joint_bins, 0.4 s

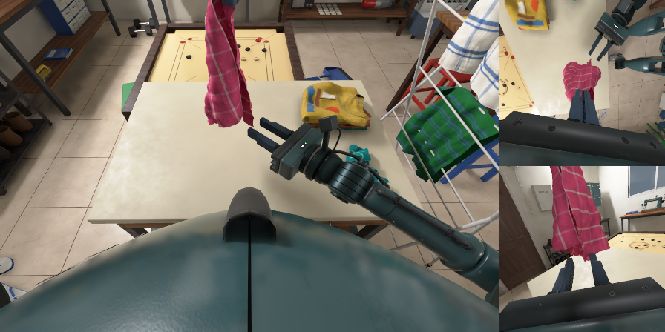R joints 15 40 -47 121 7 -12 -150, 447 -21 998, 66 75 -3, 75 -66 0, 30. L joints 120 8 -98 61 118 -101 122, 508 28 1220, -1 0 -100, -93 36 1, 2. Torso joints 436. Base. Head 0 55. Camera 101 0 1353, 57 0 -82, 0 -100 0

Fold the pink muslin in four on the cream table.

142 116 120 116 129 123 128 69 128 128 128 128 128 128 128 0 128 128 128 128 128 128
